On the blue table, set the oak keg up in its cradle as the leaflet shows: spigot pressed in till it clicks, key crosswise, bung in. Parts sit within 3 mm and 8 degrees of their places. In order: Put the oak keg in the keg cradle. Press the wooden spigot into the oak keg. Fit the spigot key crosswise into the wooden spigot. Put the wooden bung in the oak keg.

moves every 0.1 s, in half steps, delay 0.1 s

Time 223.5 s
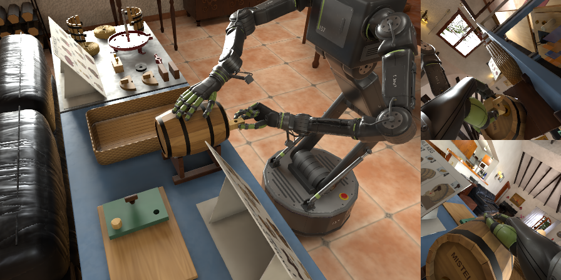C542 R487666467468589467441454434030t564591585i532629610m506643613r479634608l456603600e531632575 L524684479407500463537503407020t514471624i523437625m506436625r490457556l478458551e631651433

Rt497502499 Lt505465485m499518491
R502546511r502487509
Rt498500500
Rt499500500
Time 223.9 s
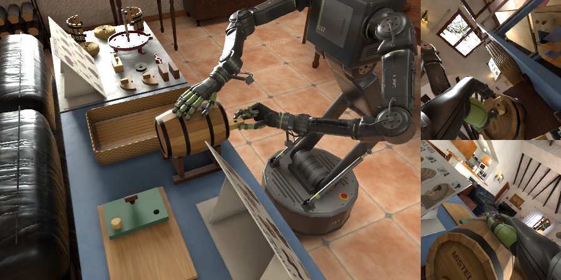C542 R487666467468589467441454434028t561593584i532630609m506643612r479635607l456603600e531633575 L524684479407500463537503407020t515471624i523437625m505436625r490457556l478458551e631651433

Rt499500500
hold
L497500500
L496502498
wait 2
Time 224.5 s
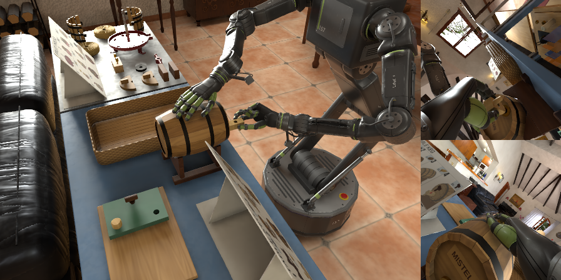C542 R487666467468589467441454434028t560594584i532630609m506643612r479635607l456603600e531632575 L523685479407500463537503407020t515471624i523436625m505436625r490457556l478458551e631651433

hold
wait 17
L496498501497500497500
L493498501495498494500
L489500499
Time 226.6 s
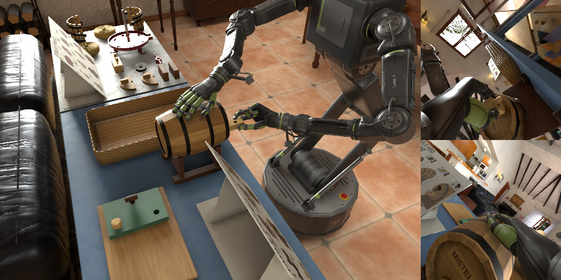C542 R487666467468589467441454434028t560594584i532630609m506643612r479635607l456603600e531632575 L523685479407501463537501407020t515471624i523436625m505436625r490457556l478458551e631651433

L486500499499498498500
L487500498
L489500496
L489500496
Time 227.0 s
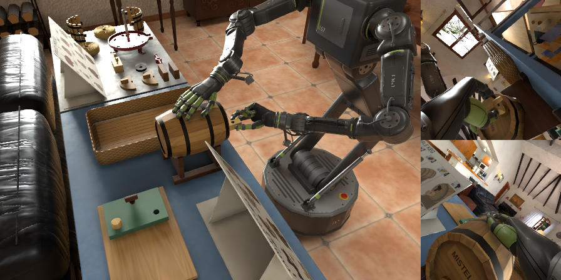C542 R487666467468589467441454434028t560594584i532630609m506643612r479635607l456603600e531632575 L521685478408502462538499408020t515471624i523436625m505436625r490457556l478458551e629651433

L487500498
L487500498
L489498496
L489498496
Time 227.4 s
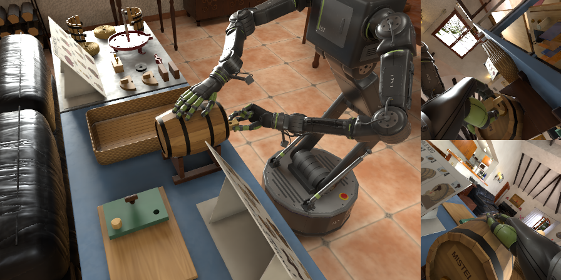C542 R487666467468589467441454434028t560594584i532630609m506643612r479635607l456603600e531632575 L518685477408502462538499408020t515471624i523437625m505436625r490457556l478458551e628651434

L486498496
L482498494
L481498493
L479496491
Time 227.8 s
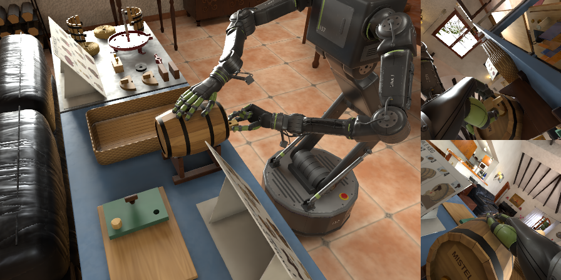C542 R487666467468589467441454434028t560594584i532630609m506643612r479635607l456603600e531632575 L518685477408502462538499408020t515471624i523437625m505437625r490457556l478458551e628651434

hold
hold
R494502500500500500500 L494500500
hold
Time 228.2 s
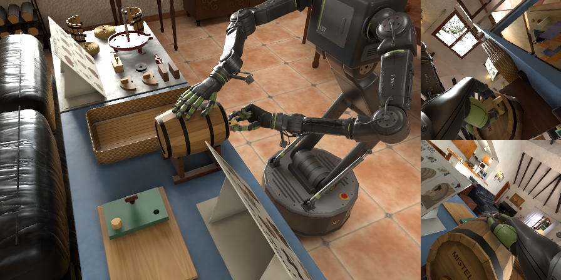C542 R487666467467589467441454434027t560594584i532629610m506643613r479634608l456603601e531632575 L518685477408502462538500408020t515472624i523437625m505437624r490457556l478458551e628651434

Ri498491505l502494503
Ri498491504m499490506r502490506l502494503
Ri498491504l502494502
Ri498491505m499490506r502490506l502495501
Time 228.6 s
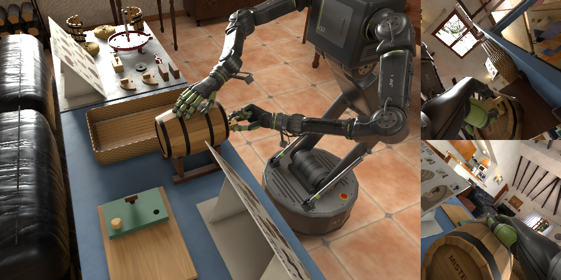C542 R486664466466587465442452434020t560594584i531622614m506636618r479627613l458596604e531632575 L518685477408502462538500408020t515472624i523437625m505437624r490457556l478458551e628651434

Rt508495502i500505498m499499501r500499501l497511494 Lt502481494i499509497m500509497
Ri500506497m499499500l496515492 L496498498t501500500i500501500m500501500
Rt507495502i500506496l496514492 Lt500502500i500498500m500498500
Rt504497501m499495503r501496502l499504498 Lt500503500i500496500m500496500
